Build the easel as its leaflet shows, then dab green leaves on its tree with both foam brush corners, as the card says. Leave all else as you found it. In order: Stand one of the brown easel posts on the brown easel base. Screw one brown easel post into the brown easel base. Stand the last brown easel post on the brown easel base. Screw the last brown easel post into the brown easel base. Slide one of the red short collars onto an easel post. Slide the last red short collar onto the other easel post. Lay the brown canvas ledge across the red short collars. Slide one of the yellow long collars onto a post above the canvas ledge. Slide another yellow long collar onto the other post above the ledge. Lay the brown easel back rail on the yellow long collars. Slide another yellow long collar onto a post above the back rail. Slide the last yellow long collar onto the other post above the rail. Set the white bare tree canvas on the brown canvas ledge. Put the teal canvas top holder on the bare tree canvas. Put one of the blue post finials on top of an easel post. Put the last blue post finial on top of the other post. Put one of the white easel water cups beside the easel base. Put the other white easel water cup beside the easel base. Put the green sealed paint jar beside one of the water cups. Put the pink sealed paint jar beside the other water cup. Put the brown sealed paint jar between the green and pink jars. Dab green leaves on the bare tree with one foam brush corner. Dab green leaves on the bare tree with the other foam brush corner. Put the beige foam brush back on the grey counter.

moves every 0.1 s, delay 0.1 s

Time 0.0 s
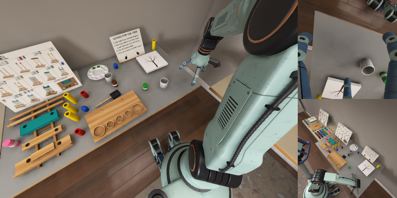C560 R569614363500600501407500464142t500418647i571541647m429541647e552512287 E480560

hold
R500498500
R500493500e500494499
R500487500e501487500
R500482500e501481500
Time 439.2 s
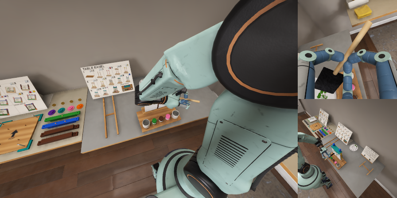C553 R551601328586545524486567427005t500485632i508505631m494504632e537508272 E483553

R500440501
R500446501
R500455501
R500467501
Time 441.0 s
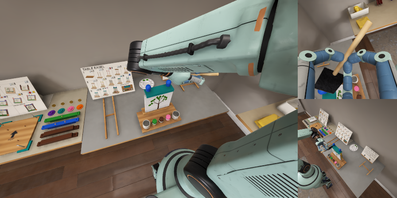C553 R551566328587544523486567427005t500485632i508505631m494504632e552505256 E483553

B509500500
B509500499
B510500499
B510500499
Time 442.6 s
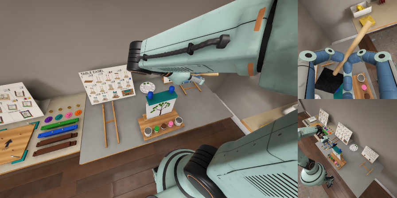C553 R551566328587544523486567427005t500485632i508505631m494504632e552505256 E483553

B501500500
B503500499
B505500499
B506500500
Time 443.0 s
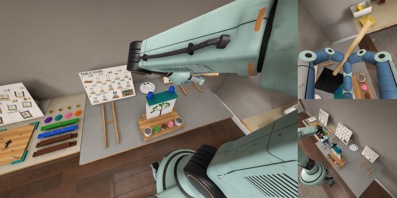C553 R551566328587544523486567427005t500485632i508505631m494504632e552505256 E483553

B507500500
B508500499
B509499499
B510499499
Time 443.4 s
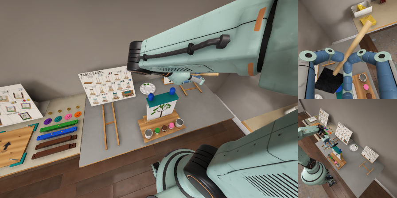C553 R551566328587544523486567427005t500485632i508505631m494504632e552505255 E483553

B510500499
B510500499
B510500499
B510500499
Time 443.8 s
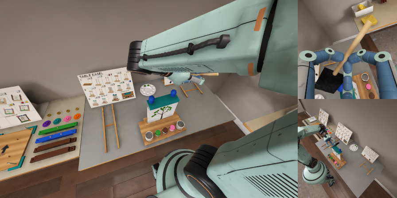C553 R551566328587544523486567427005t500485632i508505631m494504632e552505255 E483553

B509500499
B508500500
B508500500
B507500499
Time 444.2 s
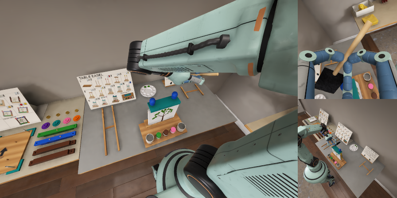C553 R551566328587544523486567427005t500485632i508505631m494504632e552505255 E483553

B505500499
B503500500
B502499500
hold
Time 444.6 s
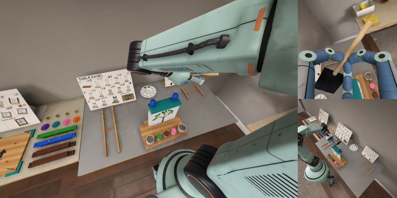C553 R551566328587544523486567427005t500485632i508505631m494504632e552505256 E483553

hold
hold
hold
R495507505500504502500
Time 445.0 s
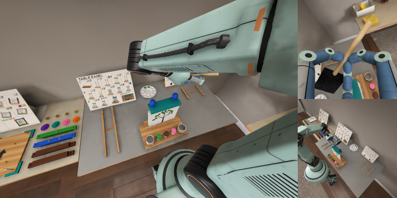C553 R551566328587544523486567427005t500485632i508505631m494504632e552505256 E483553

R491516512500509504500
R484526521500515506500
R479534527501521507500
R477541530503524509500
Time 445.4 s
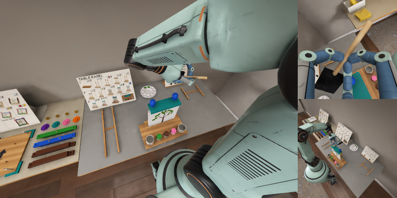C553 R547572333587549511472566430005t500485632i508505631m494504632e544506266 E483553

R477544532505526511500
R478544531506526511500
R479543530507526511500
R479544528508526511500
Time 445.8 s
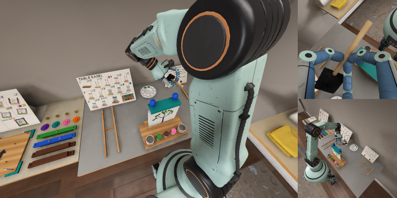C553 R535594347575563479435562456005t500485632i508505631m494504632e529516290 E483553

R479543526509525511500
R480543523510526511500
R482543519511526510500
R483544515512525509500
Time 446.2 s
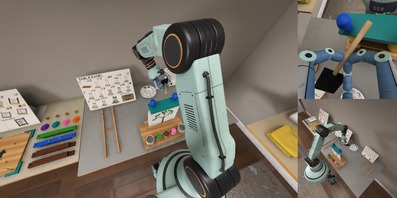C553 R525614358552577462416554494005t500485632i508505631m494504632e526528308 E483553

R484544511513525509500
R486546505513526508500
R487547500513526508500
R487550497513526507500
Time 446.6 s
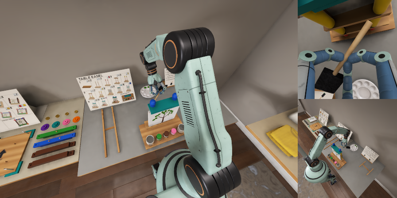C553 R517634362527588462417541537005t500485632i508505631m494504632e527534316 E483553

R489551494513526505500
R489555492513526504500
R488557493513526503500
R489555494512524502500
